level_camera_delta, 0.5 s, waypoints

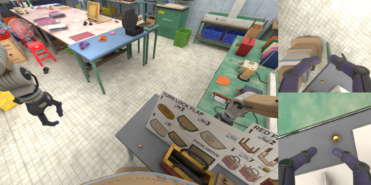R 496 687 297, -1 100 0, 50 0 -87, 30, tips 0 -24 146, 0 23 146. L -365 432 233, 0 100 -1, 0 1 100, 20, tips 0 18 146, 0 -18 147. Base. Head 0 48. Camera 732, 0 74 67, 100 0 0

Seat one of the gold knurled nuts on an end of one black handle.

R521525490500500499499t500500500i500500500 L500500500500500500499t500501500i500499500 B500500500
